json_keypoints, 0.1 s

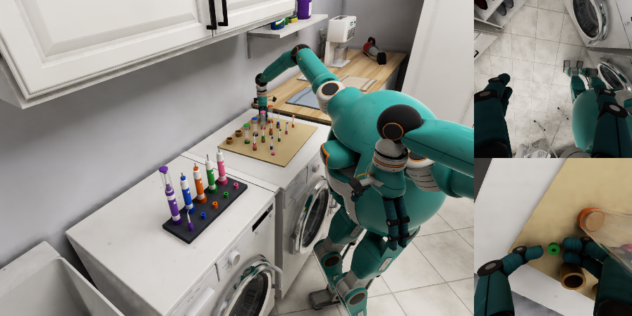R 154 -771 13, 1 -2 -100, 13 99 -2, 26, tips 0 -22 130, 12 21 131, -12 21 131. L 246 312 277, 0 1 -100, 0 -100 -1, 126, tips 0 75 145, 12 -74 147, -12 -74 147. Base. Camera 630 694 772, -17 -81 -55, -97 25 -7
{"right": {"points": [152.0, -768.6, 133.3, 150.6, -793.8, 13.7, 156.8, -747.8, 13.0], "thumb": [0.0, -22.4, 129.8], "index": [11.5, 21.2, 130.5], "middle": [-11.5, 21.1, 131.0]}, "left": {"points": [245.8, 311.0, 397.1, 246.0, 239.0, 276.4, 245.6, 385.1, 277.7], "thumb": [0.0, 75.1, 145.4], "index": [11.5, -74.1, 146.5], "middle": [-11.5, -74.1, 146.5]}, "base": [0.0, 0.0, 0.000]}

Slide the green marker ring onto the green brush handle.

{"right": {"points": [152.0, -768.6, 132.3, 150.6, -794.0, 12.7, 156.8, -747.6, 12.0], "thumb": [0.0, -22.5, 129.8], "index": [11.5, 22.0, 131.3], "middle": [-11.5, 20.3, 130.8]}, "base": [0.2, 0.1, 0.000]}
